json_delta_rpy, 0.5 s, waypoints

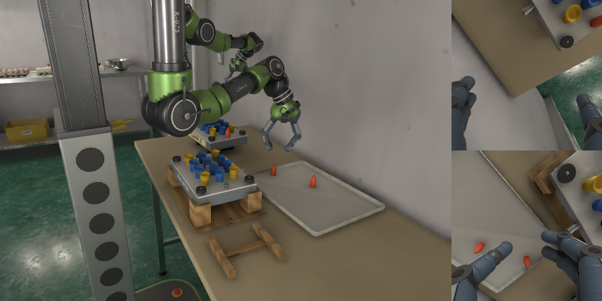R 425 -167 184, -8 6 -100, -80 59 10, 36, tips 0 -27 145, 12 27 146, -12 26 146. L 648 449 240, 0 0 -100, -77 64 1, 126, tips 0 75 145, 12 -74 147, -12 -74 147. Base. Camera -156 -851 535, 46 80 -38, 87 -49 1

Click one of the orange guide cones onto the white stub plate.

{"right": {"position": {"x": 151.4, "y": -16.4, "z": -70.0}, "rotation": {"roll": 0.3, "pitch": 0.2, "yaw": -2.6}, "thumb": {"thumb_x": 0.0, "thumb_y": -0.4, "thumb_z": -0.6}, "index": {"index_x": 0.0, "index_y": 0.1, "index_z": -0.1}, "middle": {"middle_x": 0.0, "middle_y": -0.2, "middle_z": 0.0}}, "left": {"position": {"x": -0.7, "y": 0.0, "z": 0.5}, "rotation": {"roll": -0.2, "pitch": -0.1, "yaw": 0.7}}, "base": {"forward": -0.2, "left": 0.4, "turn_left": 0.0}}
